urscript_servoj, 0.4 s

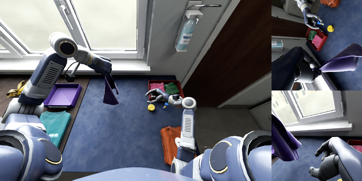R joints 35 -1 -20 102 64 -76 -8, 432 -79 211, -8 84 -54, 98 15 10, 19, tips 15 23 124, 15 71 126, 6 43 74, -10 40 66, -21 39 60. L joints 48 69 -58 103 77 -90 -62, 500 172 367, 49 18 -85, 7 97 25, 0, tips 15 -43 124, 16 -54 126, 6 -45 63, -10 -43 56, -22 -42 51. Torso joints 664. Base. Head 0 54. Camera 106 1 755, 58 0 -81, 0 -100 0
servoj([0.6098, -0.0182, -0.3437, 1.7732, 1.1184, -1.3319, -0.1412]) # right
rq_move(204) # right
set_thumb([0.015, 0.023, 0.124]) # right
set_index([0.015, 0.071, 0.126]) # right
set_middle([0.006, 0.043, 0.074]) # right
set_ring([-0.010, 0.040, 0.066]) # right
set_little([-0.021, 0.039, 0.060]) # right
servoj([0.8291, 1.2035, -1.0145, 1.7942, 1.3460, -1.5751, -1.0767]) # left
rq_move(255) # left
set_thumb([0.015, -0.043, 0.124]) # left
set_index([0.016, -0.054, 0.126]) # left
set_middle([0.006, -0.045, 0.063]) # left
set_ring([-0.010, -0.043, 0.056]) # left
set_little([-0.022, -0.042, 0.051]) # left
set_torso([0.664])
set_base([0.000, 0.000, 0.0000])
set_head([-0.0003, 0.9478])

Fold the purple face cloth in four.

servoj([0.6073, -0.0480, -0.3453, 1.7913, 1.1090, -1.2973, -0.1309]) # right
rq_move(203) # right
set_thumb([0.015, 0.022, 0.124]) # right
set_middle([0.006, 0.044, 0.073]) # right
set_little([-0.021, 0.040, 0.059]) # right
servoj([0.8230, 1.2063, -1.0236, 1.8264, 1.2744, -1.5728, -0.9302]) # left
rq_move(254) # left
set_thumb([0.022, -0.085, 0.097]) # left
set_index([0.027, -0.008, 0.095]) # left
set_little([-0.021, -0.042, 0.051]) # left
